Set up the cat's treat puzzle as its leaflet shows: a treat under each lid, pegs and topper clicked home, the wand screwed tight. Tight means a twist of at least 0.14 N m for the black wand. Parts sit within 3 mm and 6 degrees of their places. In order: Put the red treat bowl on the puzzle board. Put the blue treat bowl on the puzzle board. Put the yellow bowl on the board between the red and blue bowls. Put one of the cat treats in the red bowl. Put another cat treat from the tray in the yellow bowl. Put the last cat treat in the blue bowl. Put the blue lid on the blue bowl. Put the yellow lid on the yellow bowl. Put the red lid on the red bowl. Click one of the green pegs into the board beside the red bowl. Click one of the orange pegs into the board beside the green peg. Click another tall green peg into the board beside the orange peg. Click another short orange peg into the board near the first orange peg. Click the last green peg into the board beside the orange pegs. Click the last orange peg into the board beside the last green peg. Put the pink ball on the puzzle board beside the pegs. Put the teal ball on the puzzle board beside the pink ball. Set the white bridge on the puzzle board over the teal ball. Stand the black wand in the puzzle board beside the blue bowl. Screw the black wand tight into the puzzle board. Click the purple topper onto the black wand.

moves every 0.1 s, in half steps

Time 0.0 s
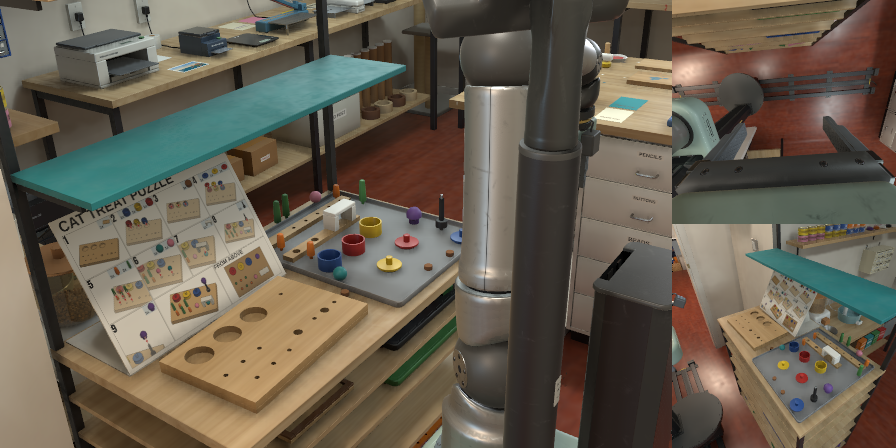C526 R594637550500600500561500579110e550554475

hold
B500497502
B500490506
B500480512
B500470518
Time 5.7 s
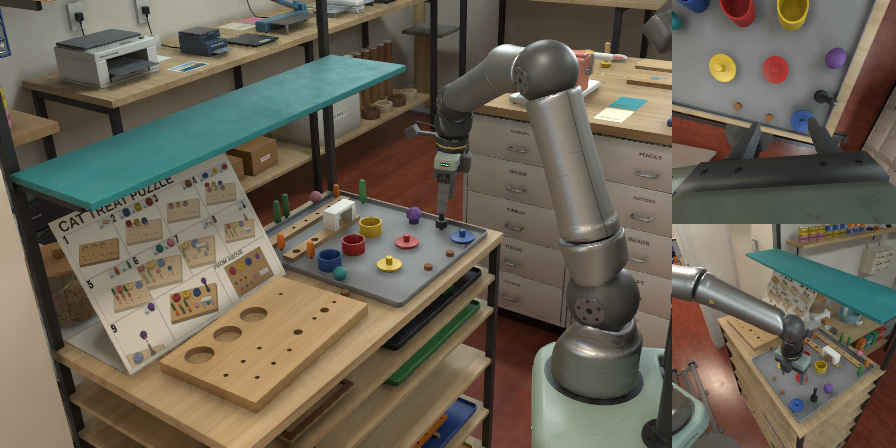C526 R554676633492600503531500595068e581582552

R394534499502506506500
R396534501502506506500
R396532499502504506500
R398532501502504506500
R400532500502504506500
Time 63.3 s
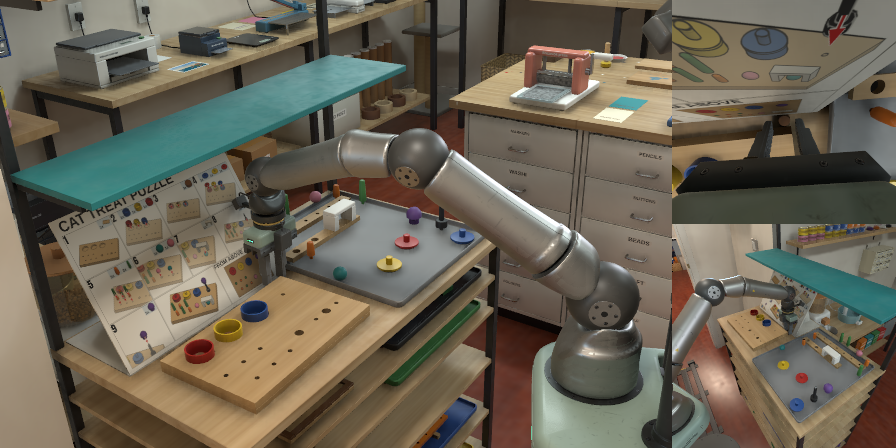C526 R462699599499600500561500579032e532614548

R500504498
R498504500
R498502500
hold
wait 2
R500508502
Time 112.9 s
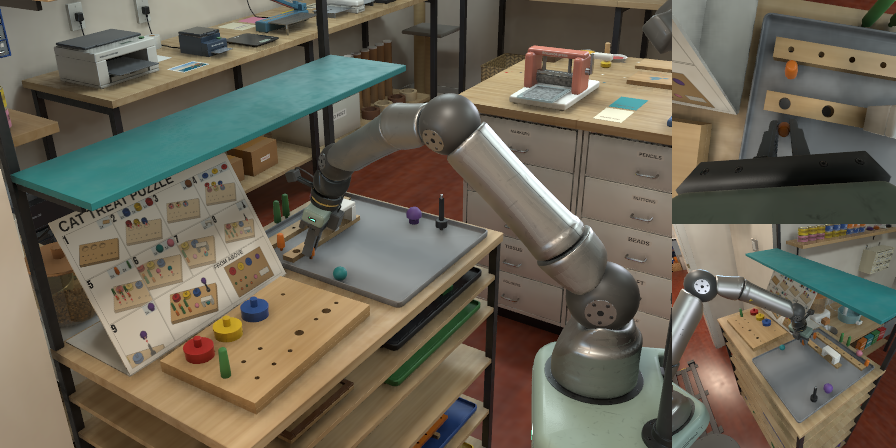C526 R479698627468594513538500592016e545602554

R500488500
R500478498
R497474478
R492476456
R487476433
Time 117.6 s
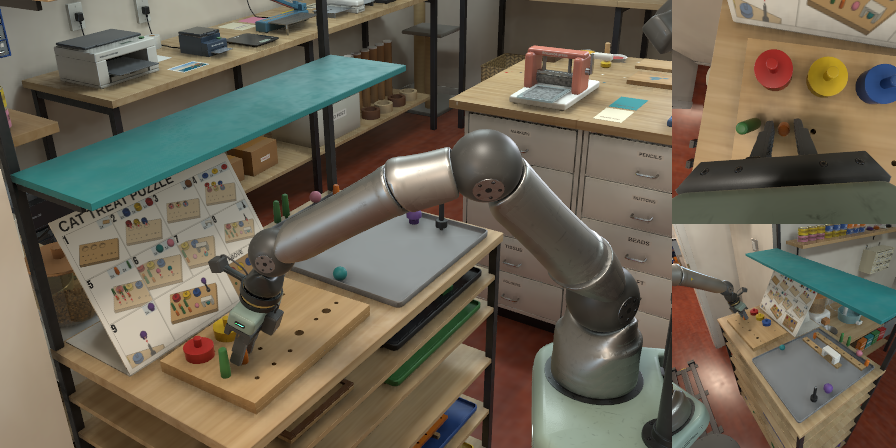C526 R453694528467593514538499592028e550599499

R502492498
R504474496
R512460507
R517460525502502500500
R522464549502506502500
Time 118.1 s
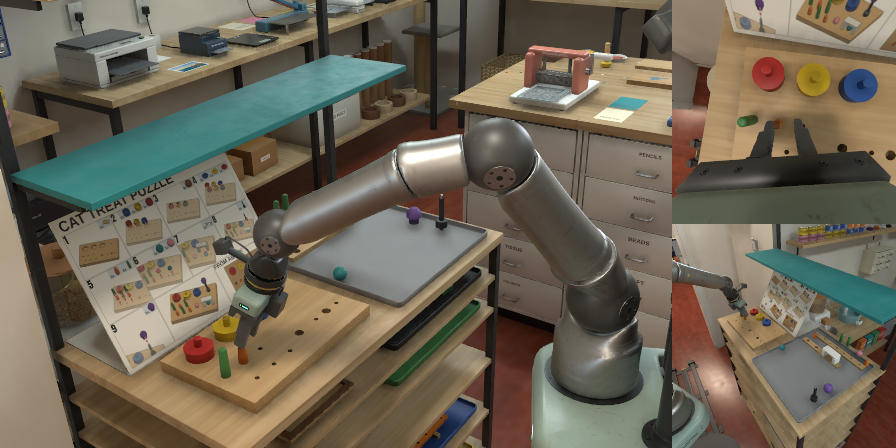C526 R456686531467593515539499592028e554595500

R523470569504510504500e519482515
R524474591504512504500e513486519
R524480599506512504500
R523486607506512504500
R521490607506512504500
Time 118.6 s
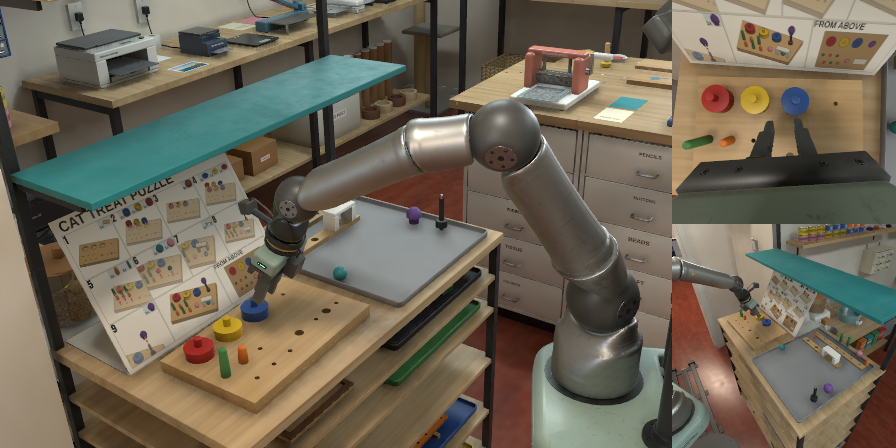C526 R462680557465591523549497587028e558591507

R519492611506512504500
R517494609504512504500
R515498609504512506500
R513500611506512506500
R513500611506512506500
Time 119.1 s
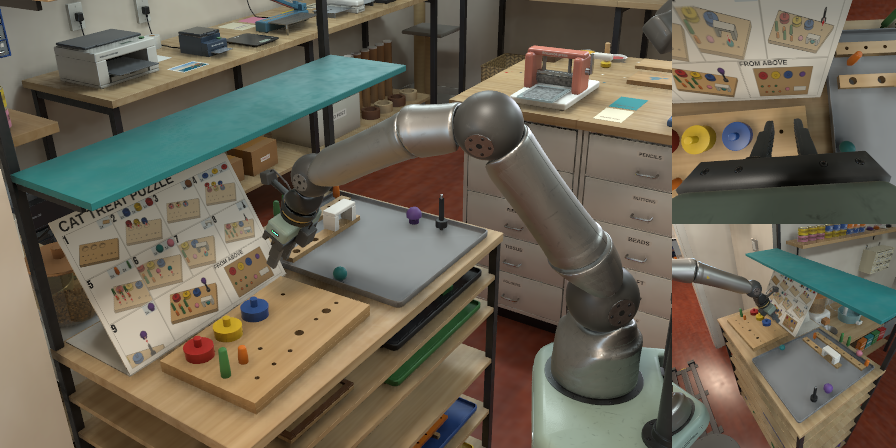C526 R466679588464588531559496581028e554591519

R511500611506512506500
R511502609506512506500e474516543
R509506609506512506500e472520545
R505506610504512506500e474522553
R503508610504512508500e473526559
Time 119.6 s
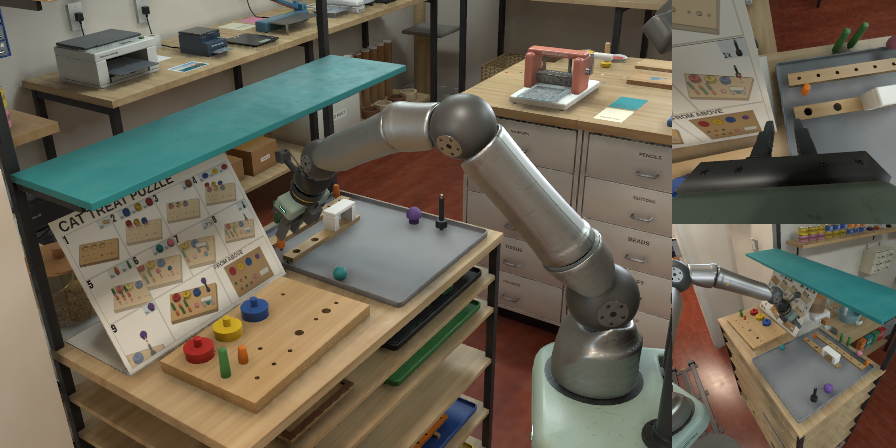C526 R469680619463584539568496573028e547596532

R497512610506510508500
R493514608506510508500
R489516610506512508500
R485518607506512508500
R483518603504510508500
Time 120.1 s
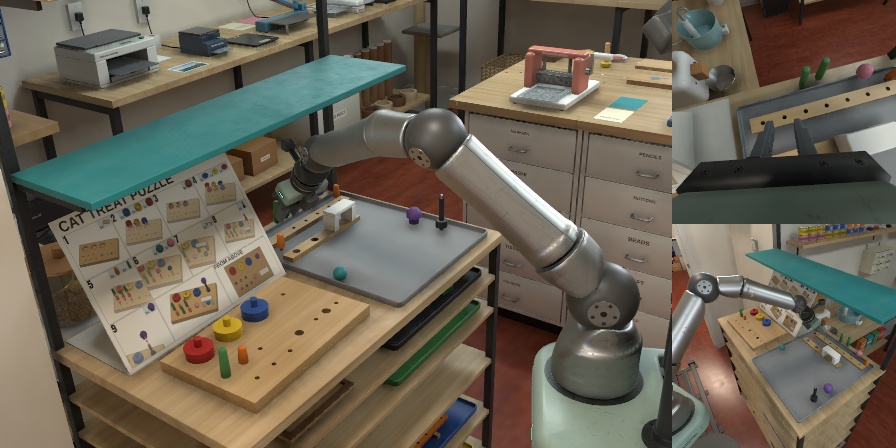C526 R466685649462580547576498565028e539607550

R484518599504510508500
R484516585506508506500
R485514569504506504500
R490508548
R495504520
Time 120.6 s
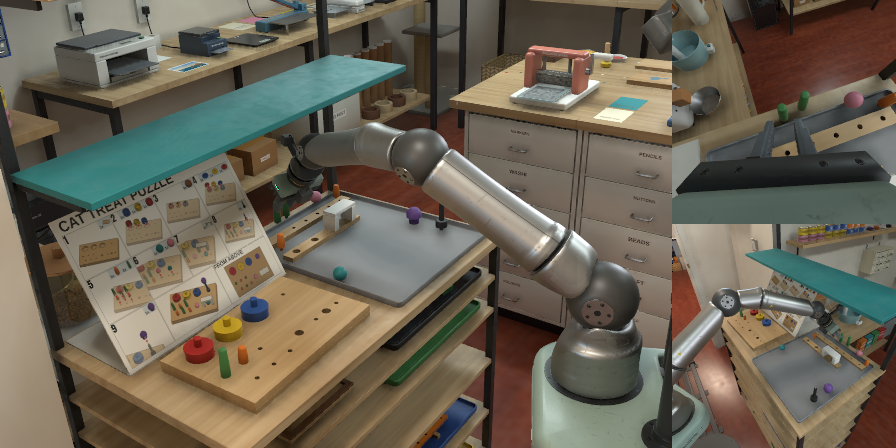C526 R463689668461577551579500561028e535621565

hold
hold
hold
R492514510
R483526519502500502500
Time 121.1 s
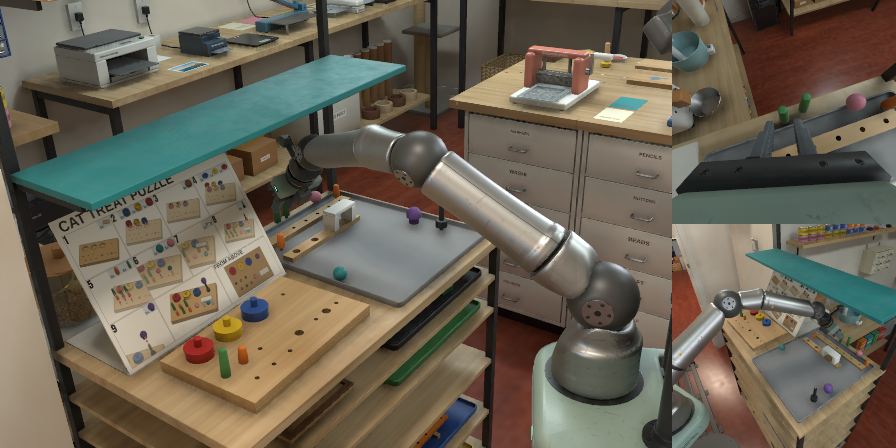C526 R461691669461577551579500561028e534622566

R481534523
R483530519
R487526515
R491518514
R494510508
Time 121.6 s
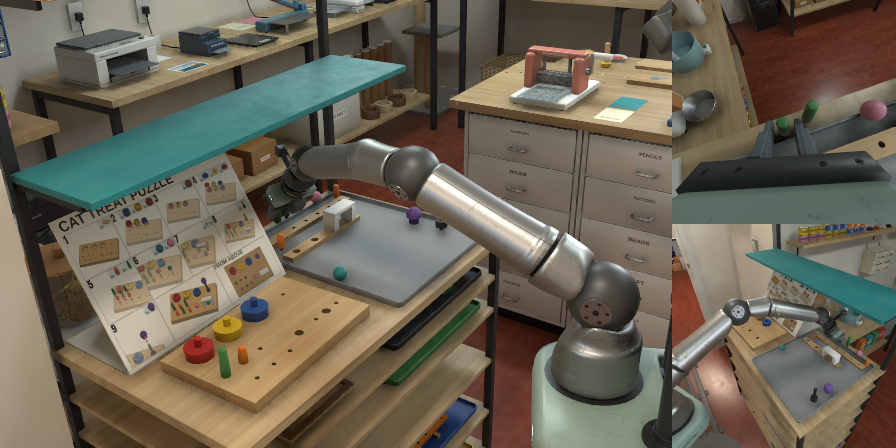C526 R458697674461576551579500561028e532631571

R496508504
R498504502
hold
hold
R500500500500500500472
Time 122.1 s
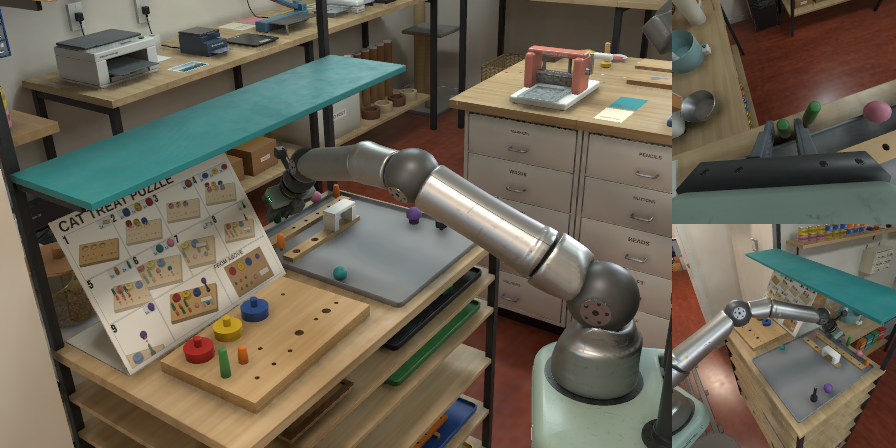C526 R457698674461576551579500561028e531632572

R500500500
hold
hold
R500498500
R500490500
R500480500
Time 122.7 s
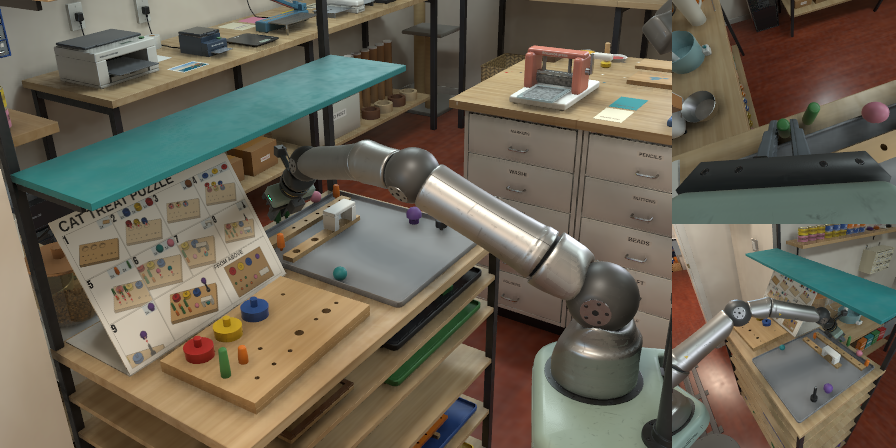C526 R457697674461576551579500561016e532632572

R500470500
R502464496
R507466476
R512470452e502450452
R517472431e505438434
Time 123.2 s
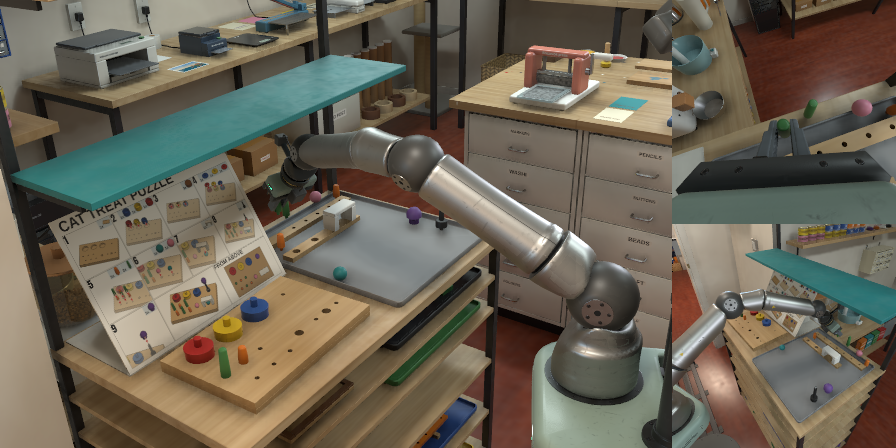C526 R459688667460576551579500561016e533624566

R522474417e513430425
R524476405e518432421
R525480399
R523484395
R519486393
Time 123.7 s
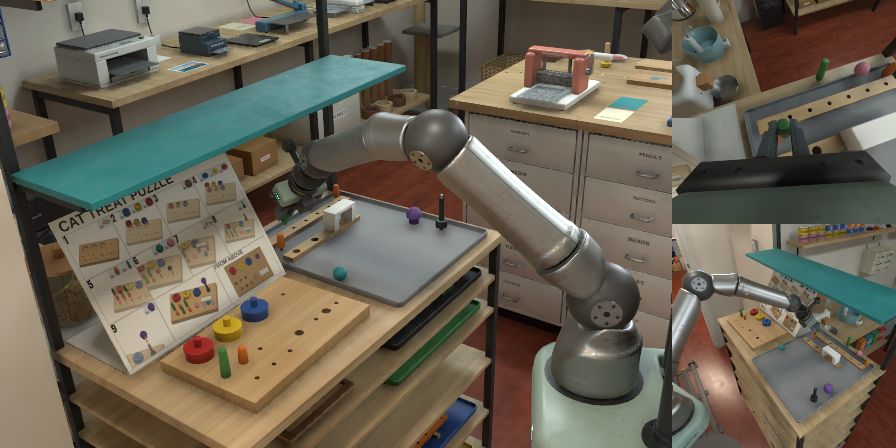C526 R465682640460576551579500561016e539606545

R515490393
R513494394
R509496392
R503498392
R499500390
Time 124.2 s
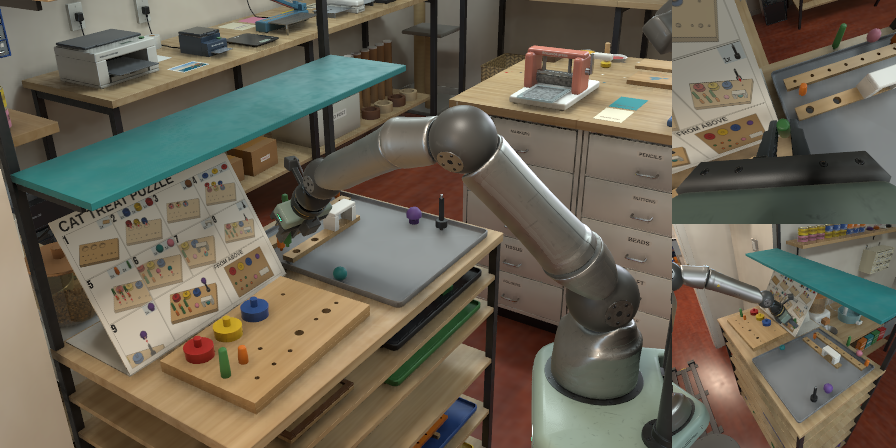C526 R468681610460576551579500561016e546597522

R497502392
R497506392e512508408
R495508392
R491510391
R489512393
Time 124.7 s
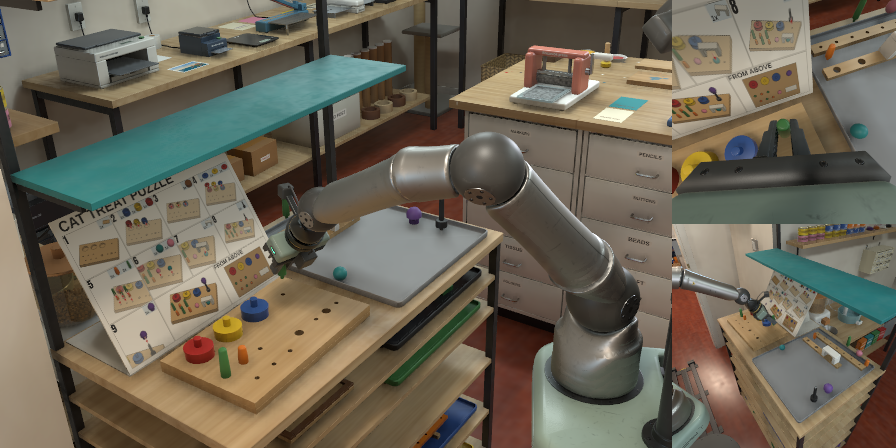C526 R467682580460576551579500561016e551599497

R487514393
R485516393
R483518397
R480520401
R480518409
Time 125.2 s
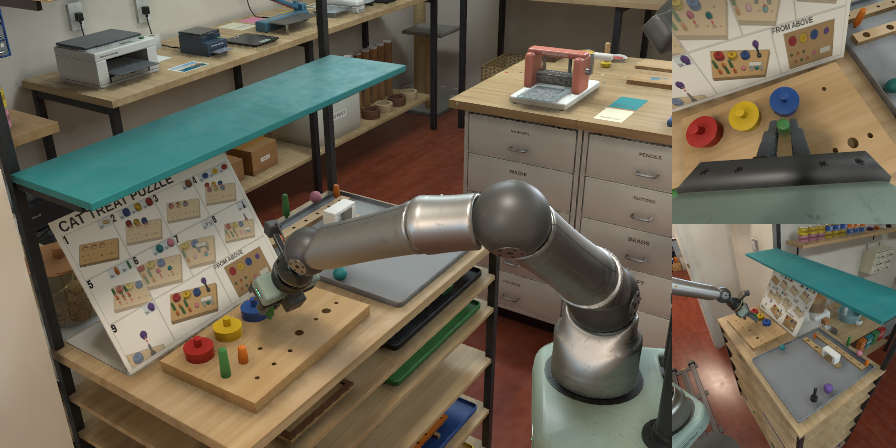C526 R462687551461576552579500561016e555608476

R482518419
R485516435
R488514451e503528470
R493508474e501516484
Re500504496
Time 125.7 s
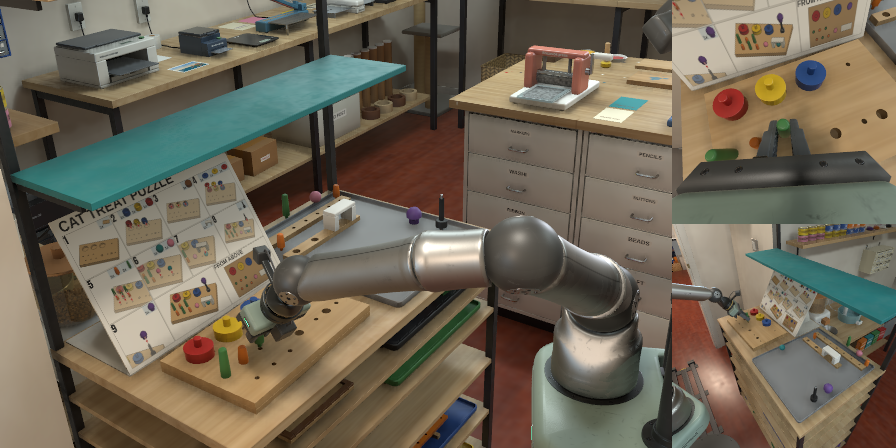C526 R459690538461576552579500561016e557616466

hold
hold
R500504502500500496500
R500506502
R498508502500500498500
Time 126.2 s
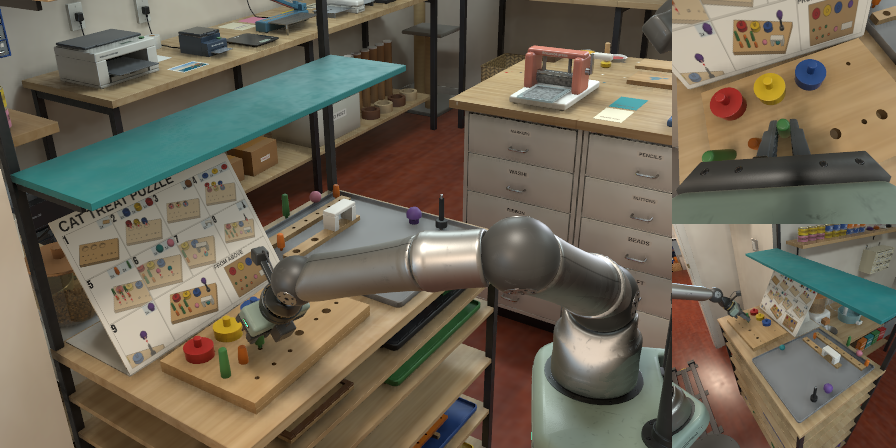C526 R459691538462577551579499561016e556616466

R500508500
R500510500
R500510500
R500514500
R500516500
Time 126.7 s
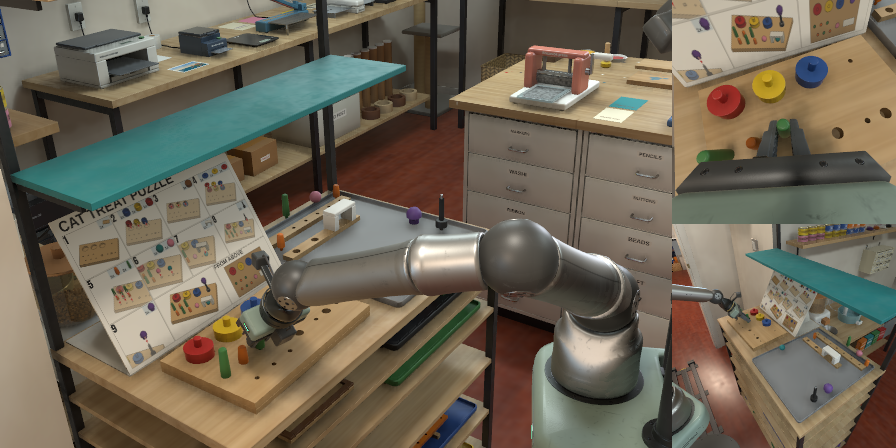C526 R459693538462577552579499561016e555617466

R500518500
R500518500
R500514502
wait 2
R500506500
R500500500
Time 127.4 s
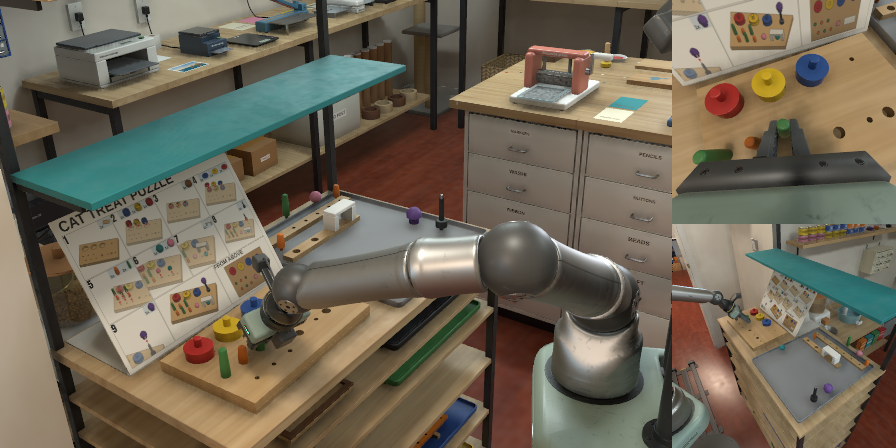C526 R459694538462576552579499561016e555618466

R500498502
hold
hold
R500498500500500500515
R500498500500500500512
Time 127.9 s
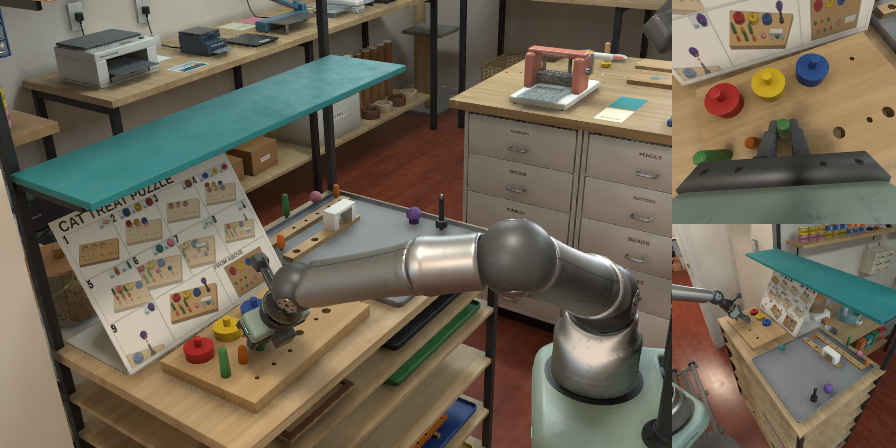C526 R459694538462577551579499561027e555617467

hold
hold
R502492498
R506474492
R502462500
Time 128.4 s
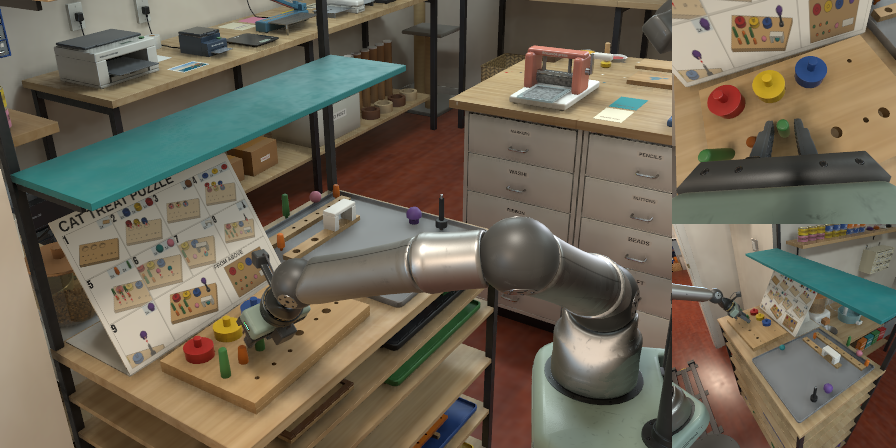C526 R459691538462577551579499561028e556616466

R489462520500498500500
R484468547500494500500
R489474568500488500500
R500480586498484500500
R510484599498484500500
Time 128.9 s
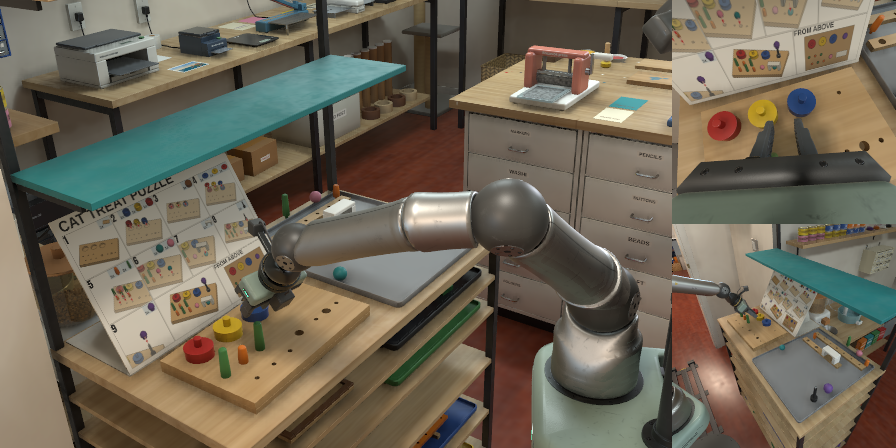C526 R457683552458577548574499567028e554606480

R517488603498484500500
R522494601500484500500
R523496603500484500500e507454608
R525500603498484500500e511460615
R526500601498484500506
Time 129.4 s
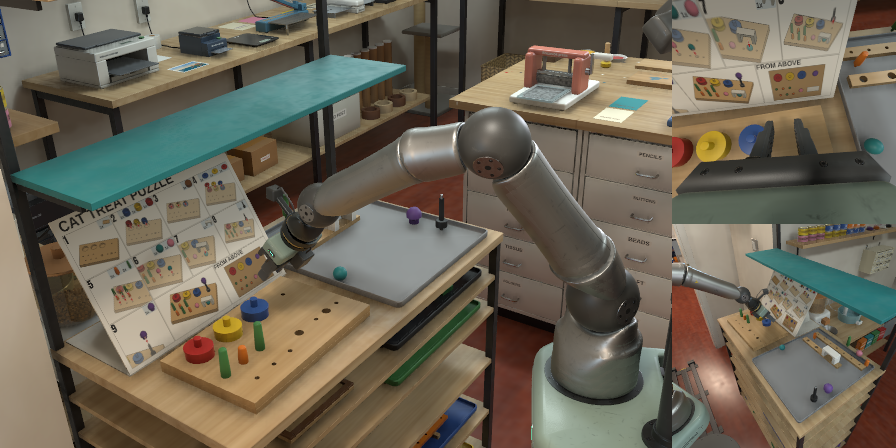C526 R463682580452578540563499578028e555592510

R526502597500484500500
R522504593500484502500
R520506595500486502500e515494603
R520508597500486500500e512502597
R514514599500484500500e510510601
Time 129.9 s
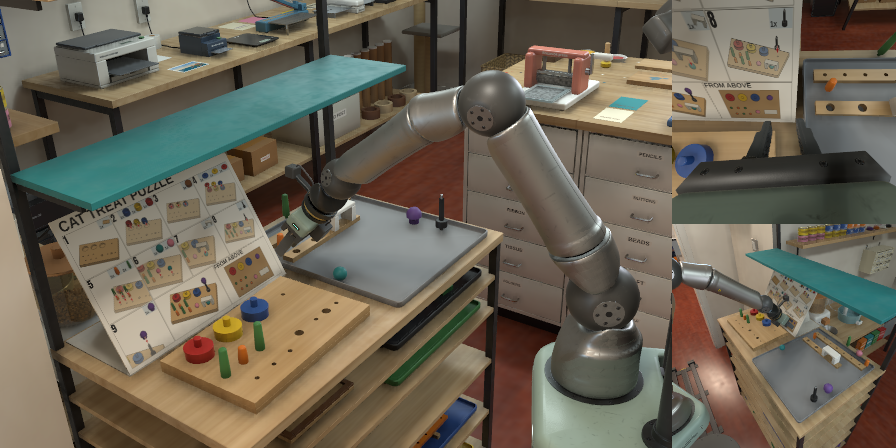C526 R469683606446578533551499586034e559589539

R509518605500484502500e505520602
R497522602500484502500e498532598
R488524594500484502500e490540590
R482526579500490502500e483542569
R481524559500494502500e480536549
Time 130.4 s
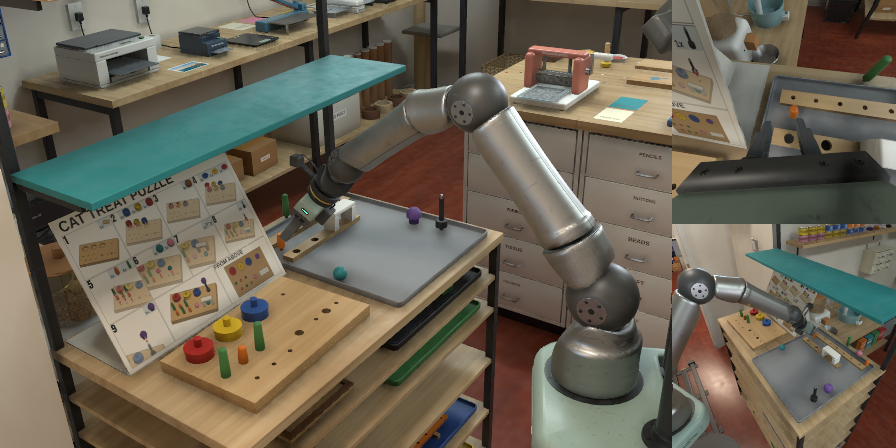C526 R467689633441577525539500592034e557598563

R489514530
R498504510
hold
hold
R490514506
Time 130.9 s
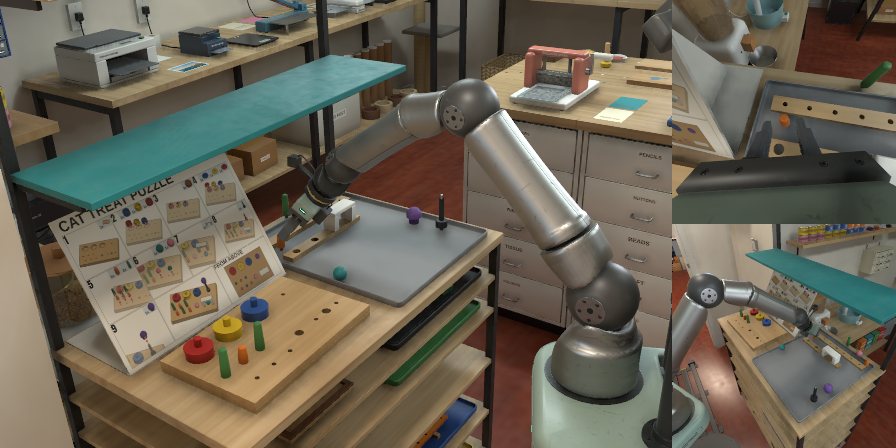C526 R466691637441577524538500593034e555600566

R478526509502502500500
R478528509
R486518505
R490512506
R494510502
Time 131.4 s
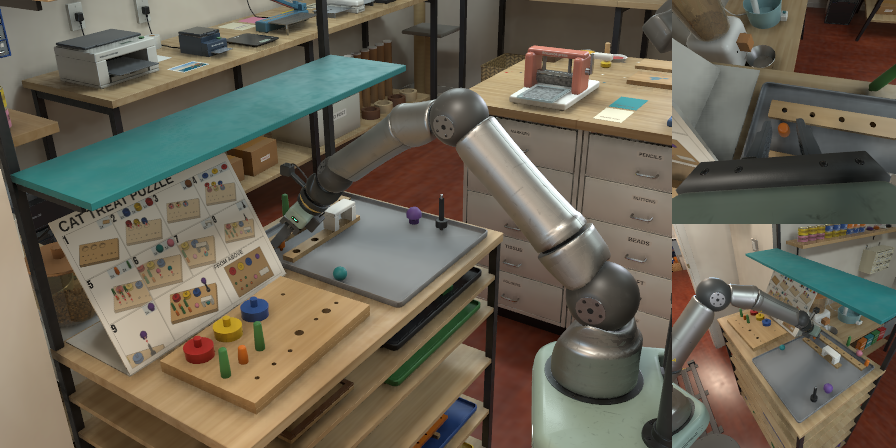C526 R461696639441577525539499592034e551605569

R498504500
hold
R500500500500500500466
hold
hold
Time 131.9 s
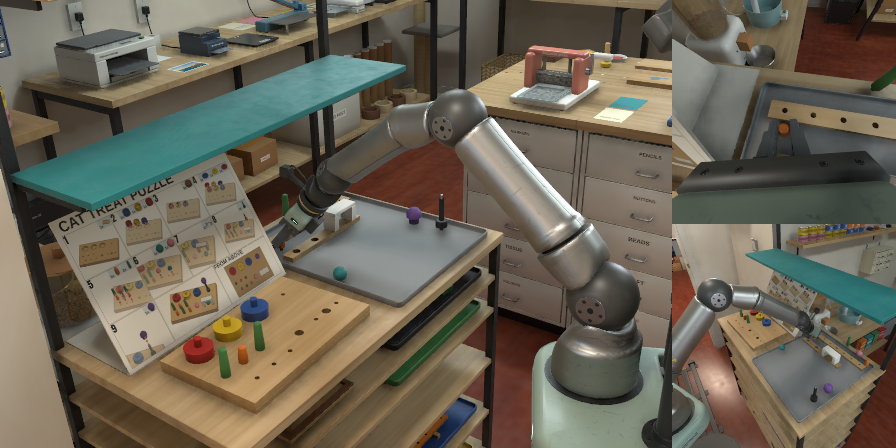C526 R461697639441577525539500592016e551606569

hold
R500498500
R500488500
R502476496
R513470477
R524470453
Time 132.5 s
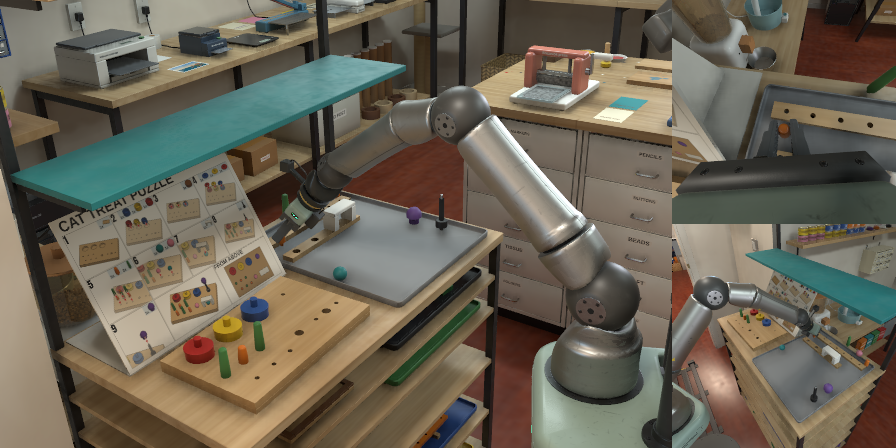C526 R462693637441577525539499592016e553602567

R533470433
R536472420
R534474405
R529480397
R523486395
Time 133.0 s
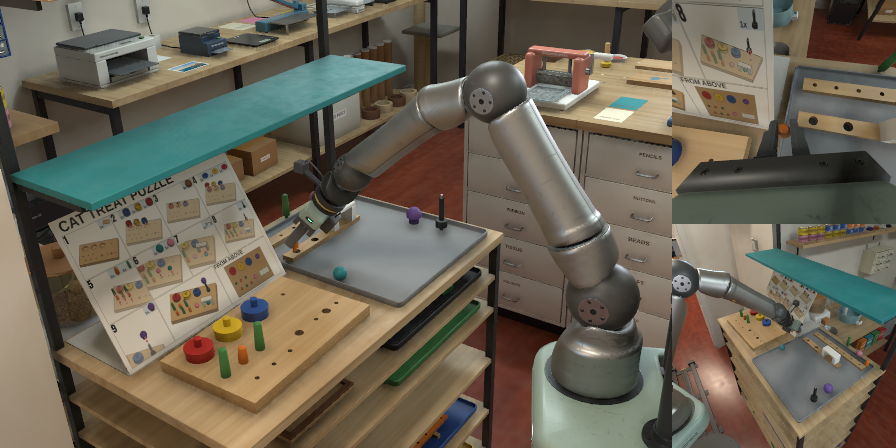C526 R471685613440576525539499592016e564589552

R519490395
R515492395
R511494392
R507498392
R503502392
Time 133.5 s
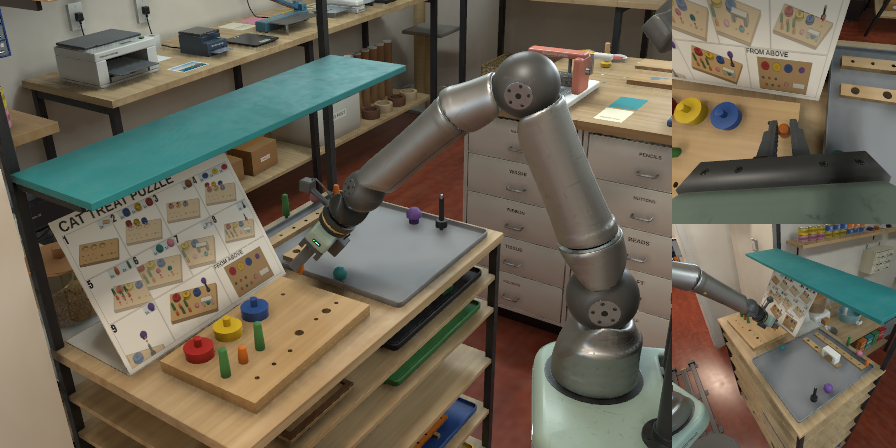C526 R475683584441576525539499592016e572582535

R498504400
R496504406
R494504406e505502438
R490508401
R486510401
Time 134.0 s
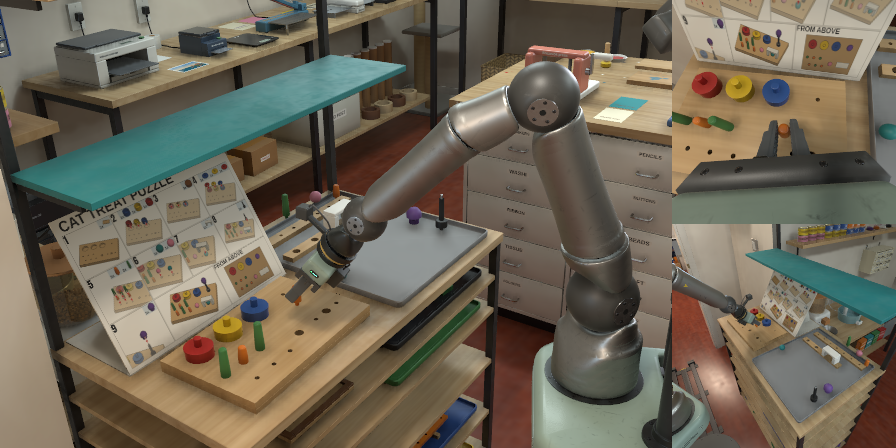C526 R474684557441577525539499592016e574582516

R481510393
R475510393
R469512396
R464514404
R460516416
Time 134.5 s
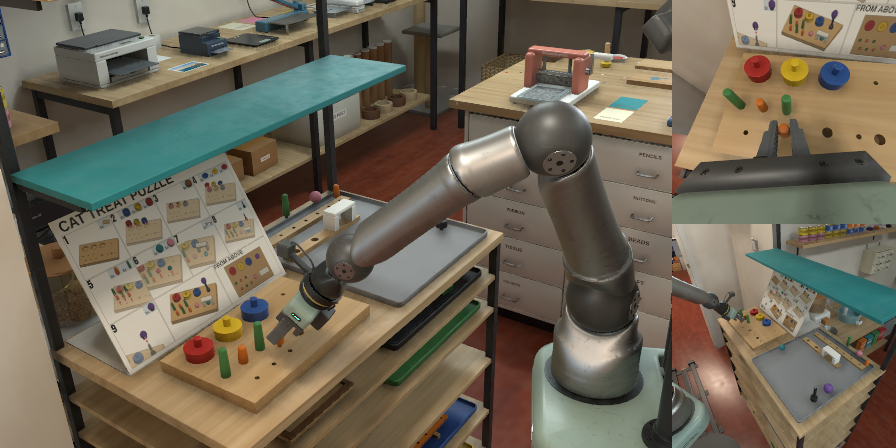C526 R468687532441577525539499592016e571589492

R459514428
R462512444
R474510463
R487506483
R498500496
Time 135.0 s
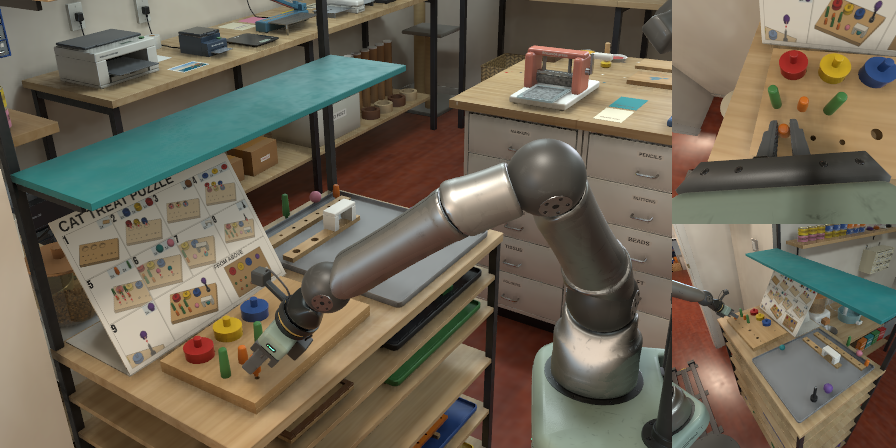C526 R458691516441577525539499592016e567597482

hold
hold
hold
R500504502
R500506502
R500508502
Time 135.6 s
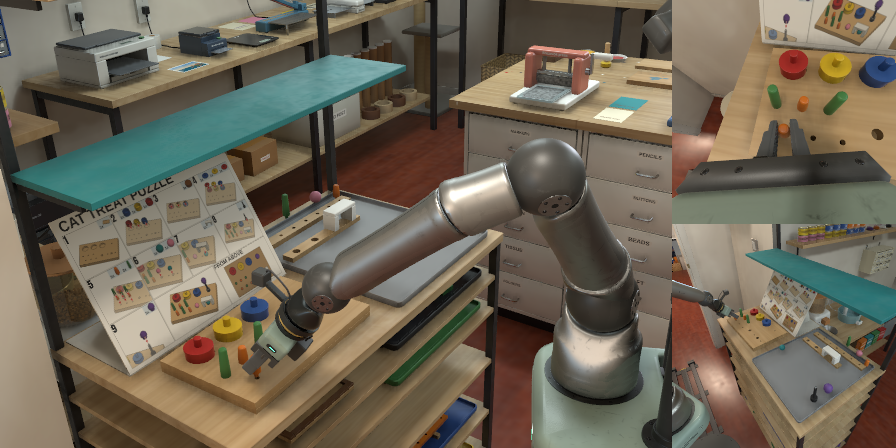C526 R458691516441577525539499592016e566596482

R500508500
R500510500
R500512500
R500514500
R500516500500500498500
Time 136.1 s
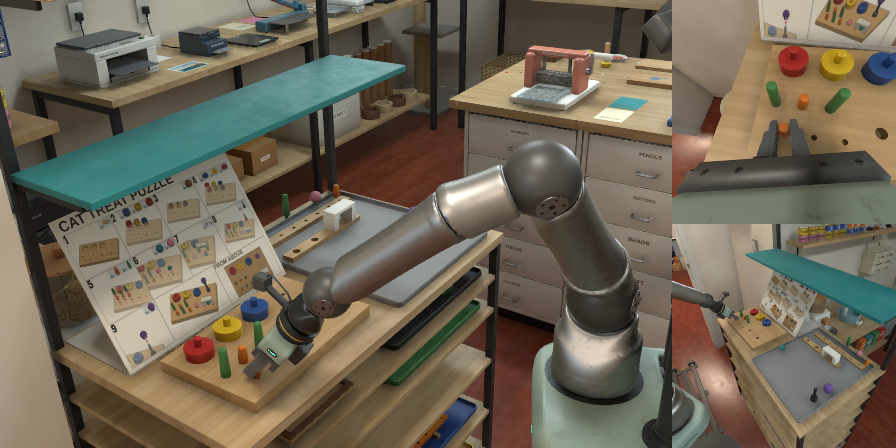C526 R459693516440576525539500592016e565597482

R500518500
R500518500
hold
hold
R500506500
R500500500
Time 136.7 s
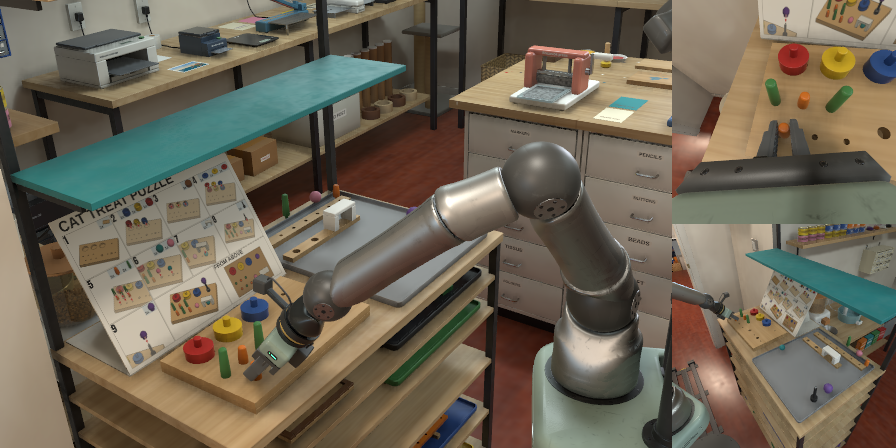C526 R459694516441576525539499592016e565598482

hold
R500498500
hold
hold
R500498500498500500515
R500498500500500500512
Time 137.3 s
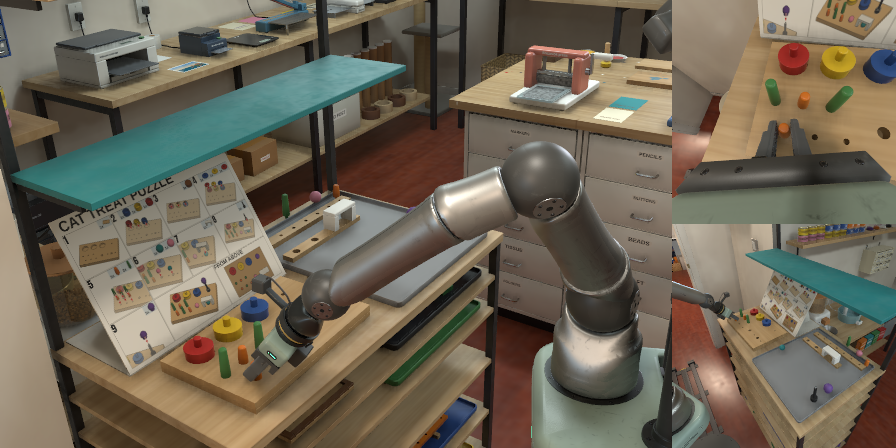C526 R458694516441577525539500592031e565597482

R500500502500500500500
hold
R502492500
R508476494
R512460501
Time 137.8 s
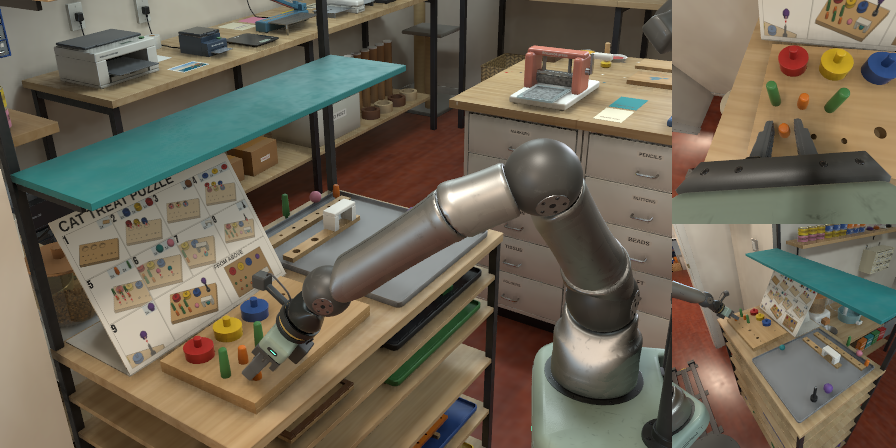C526 R459691516441577525539500592028e567596482

R511452515500502500500
R510452536498506500500
R511458561498512498500
R512466583500514498500
R512472597500514498500
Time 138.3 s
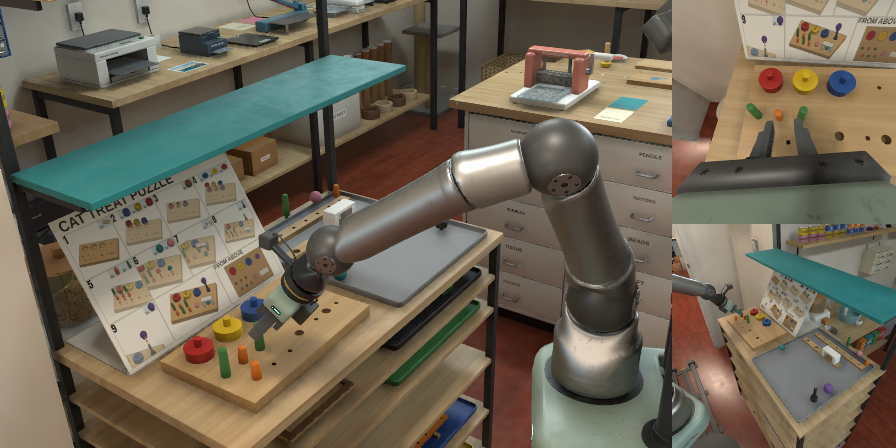C526 R462680529444578529545500589028e571591487

R511478609498516498500
R509486611498516498500
R509492609500514498500
R507496610500514500500
R507500610500516500500
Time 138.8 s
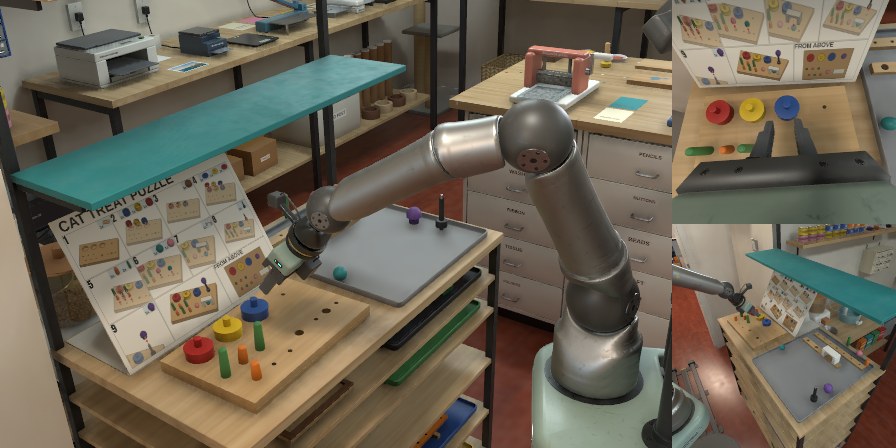C526 R465676559449579535557500582028e566589500

R507502610500516498500
R507504608500516498500
R509504611500514500500
R509506611500514500500
R509506611500516500500
